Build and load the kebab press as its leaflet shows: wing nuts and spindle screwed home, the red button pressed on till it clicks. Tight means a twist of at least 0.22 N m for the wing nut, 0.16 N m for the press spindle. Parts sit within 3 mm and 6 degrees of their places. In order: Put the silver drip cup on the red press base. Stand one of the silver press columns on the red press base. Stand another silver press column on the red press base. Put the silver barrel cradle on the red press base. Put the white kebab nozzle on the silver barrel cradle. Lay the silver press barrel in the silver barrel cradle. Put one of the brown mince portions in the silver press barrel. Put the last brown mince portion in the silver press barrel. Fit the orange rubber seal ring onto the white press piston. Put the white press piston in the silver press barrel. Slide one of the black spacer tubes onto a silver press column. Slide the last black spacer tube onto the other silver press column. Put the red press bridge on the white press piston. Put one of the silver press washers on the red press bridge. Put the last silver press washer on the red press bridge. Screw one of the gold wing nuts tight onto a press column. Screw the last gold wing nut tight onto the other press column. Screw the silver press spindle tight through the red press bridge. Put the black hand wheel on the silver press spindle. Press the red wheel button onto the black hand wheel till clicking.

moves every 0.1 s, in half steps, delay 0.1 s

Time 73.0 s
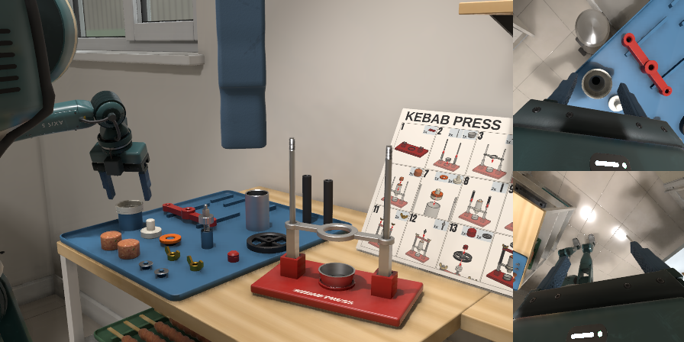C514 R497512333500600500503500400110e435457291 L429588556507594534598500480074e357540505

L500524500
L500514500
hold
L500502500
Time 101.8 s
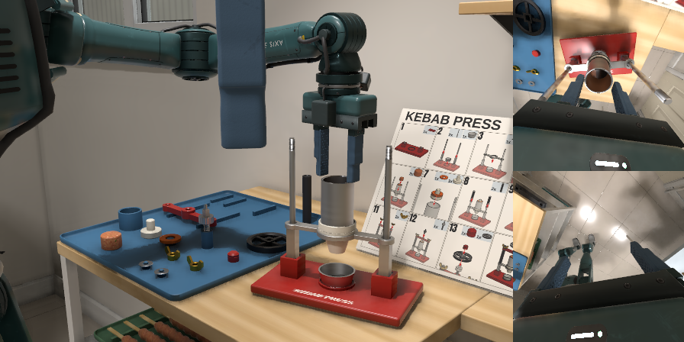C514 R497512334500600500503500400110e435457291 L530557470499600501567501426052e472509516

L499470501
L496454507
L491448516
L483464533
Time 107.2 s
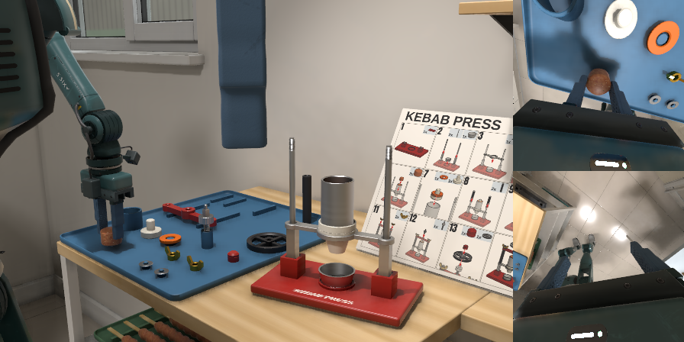C514 R497512334500600500503500400110e435457291 L423596524499600499577500436041e384480540

L531440546
L552444549
L580456543500502500500
L604468532e535540527
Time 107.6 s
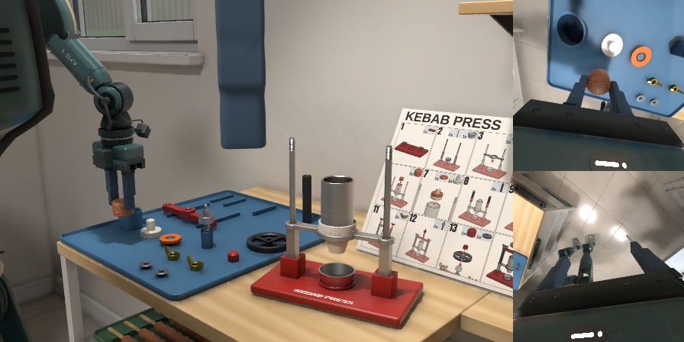C514 R497512333500600500503500400110e435457291 L430584534499600499577501436041e381473537

L618474529
L621474526501502499500
L622474516
L625470508500502500500
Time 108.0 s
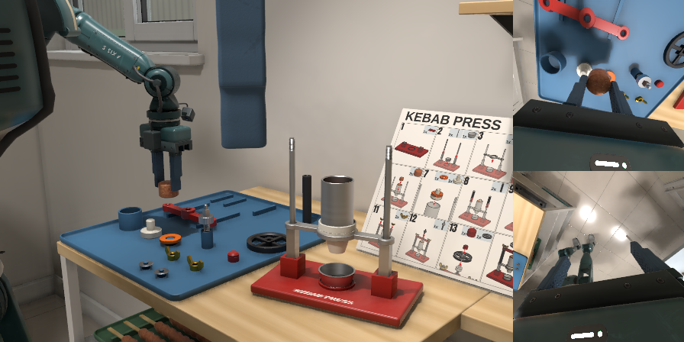C514 R497512334500600500503500400110e435457291 L454577540499600499575500434041e392483543

L621468494500502500500
L617464478501504499500
L611462459501504499500
L602460442
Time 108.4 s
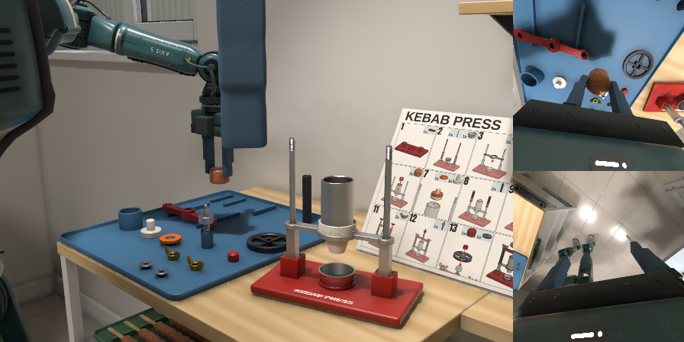C514 R497512334500600500503500400110e435457291 L481570539499600499574501433041e410495547

L591458427501504499500
L581458414e593528480
L569458403500504500500
L562458396500504500500
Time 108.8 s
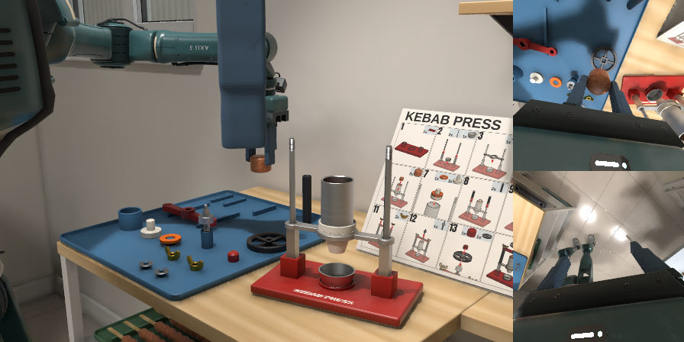C514 R497512334500600500503500400110e435457291 L501562524499600500572501431041e430505544

L556460394500504500500
L555460395500504500500
L555460392500504500500
L555462392500504500500
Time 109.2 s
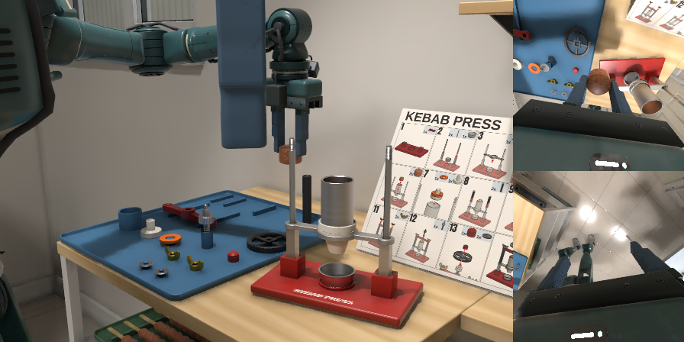C514 R497512334500600500503500400110e435457292 L515552501499600500570501429041e450508536

L551464399
L546468411499504499500e568478440
L536486430e545476455
L527502448e536484462
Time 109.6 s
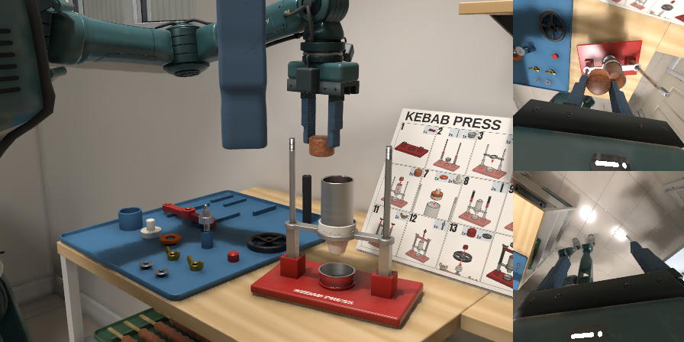C514 R497512333500600500503500400110e435457291 L527544477499600500568501426041e470505519

L516518468
L508526486
L503522494500502500500
L501516499
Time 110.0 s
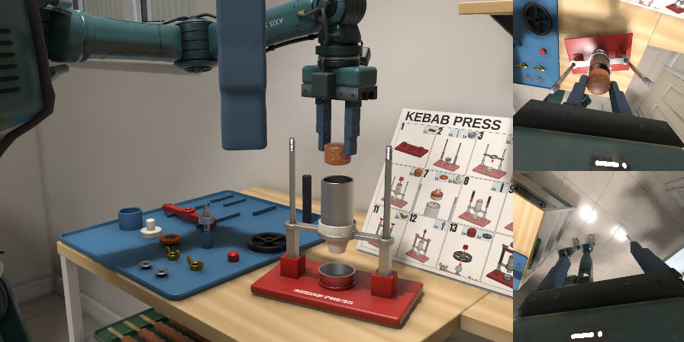C514 R497512333500600500503500400110e435457291 L530547471499600500568501426041e473505516

L500508500
L500506500
hold
hold
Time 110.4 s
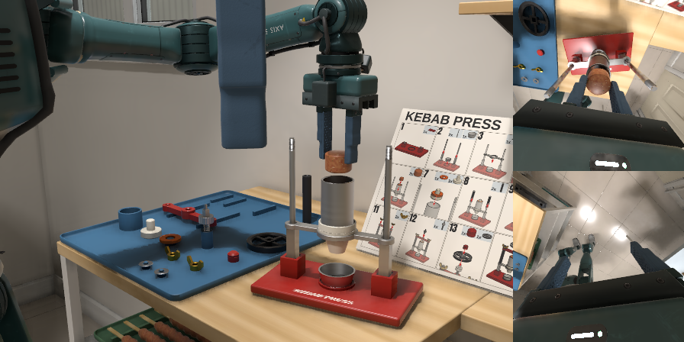C514 R497512333500600500503500400110e435457291 L530550471499600500567501426041e473506516

L500500500
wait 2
L500502500
L499506499
L499510499501500499500
L499512499
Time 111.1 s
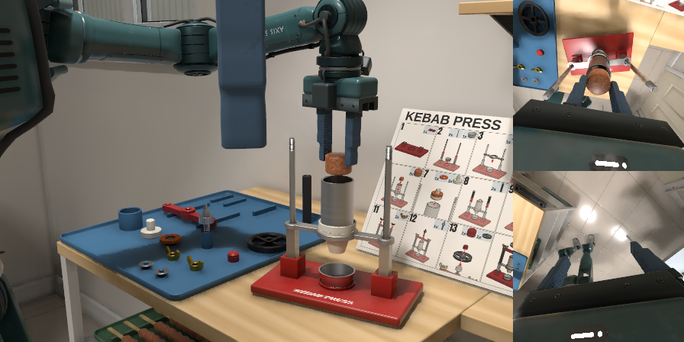C514 R497512334500600500503500400110e435457291 L530551471499600500567501426041e473507516

L499512499
L500512500
L500510500
L500510500
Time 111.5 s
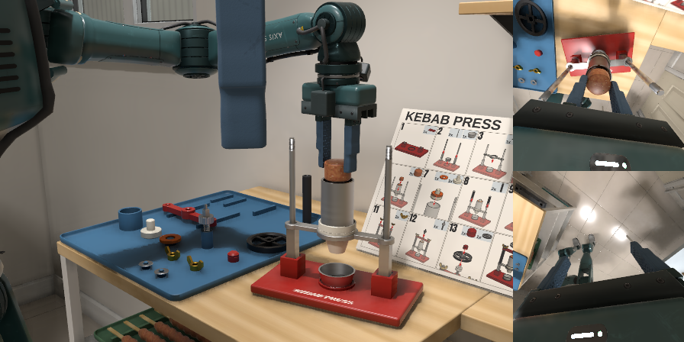C514 R497512334500600500503500400110e435457291 L530553470499600501567501426041e472508516

L500512500
L500512500
L500510500
L500506500
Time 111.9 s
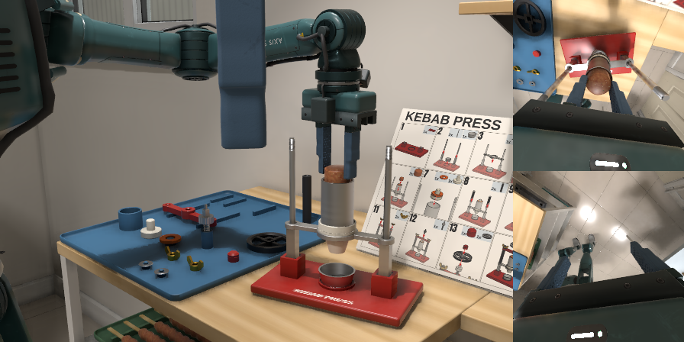C514 R497512334500600500503500400110e435457291 L530556470500600501567501426041e472509516

hold
hold
L500500500500500500514
L500500500500500500511
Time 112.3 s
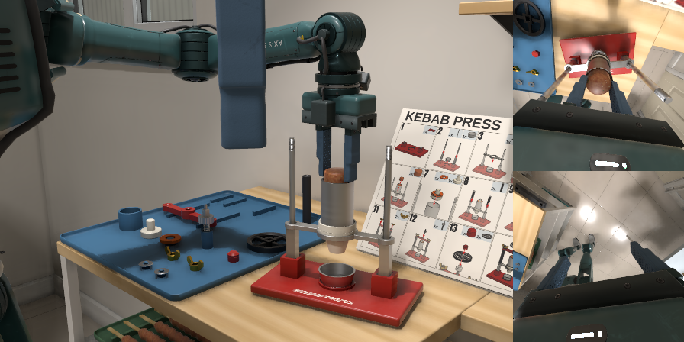C514 R497512334500600500503500400110e435457291 L530557470500600501567501426041e472509516

hold
hold
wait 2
L500486500
L499470501
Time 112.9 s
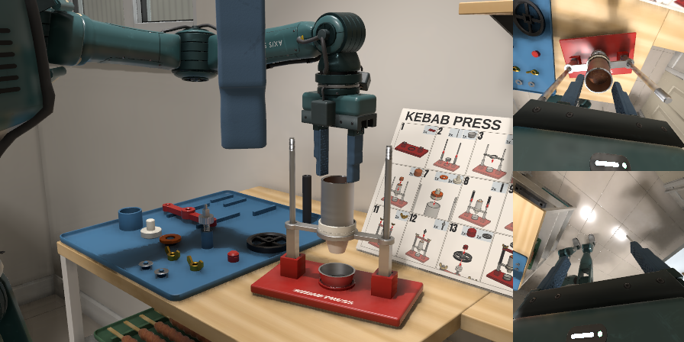C514 R497512334500600500503500400110e435457291 L530557470499600501567501426052e472509516

L496454507
L491448516501498499500
L481464532503498497500
L470488549504498498507
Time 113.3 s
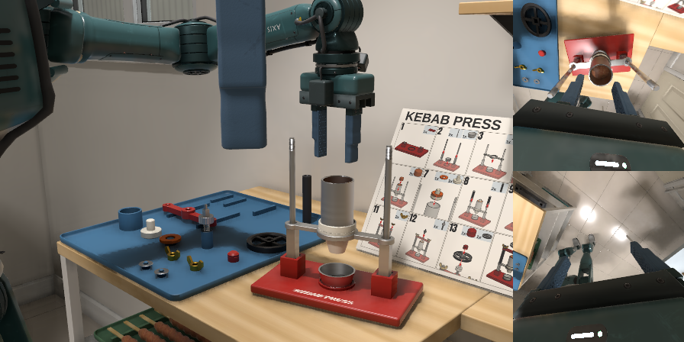C514 R497512333500600500503500400110e435457291 L529548472500600501567501426052e472506518

L458516571506496497500
L449536586505496494500
L443544595505496494500
L442544596507496496500
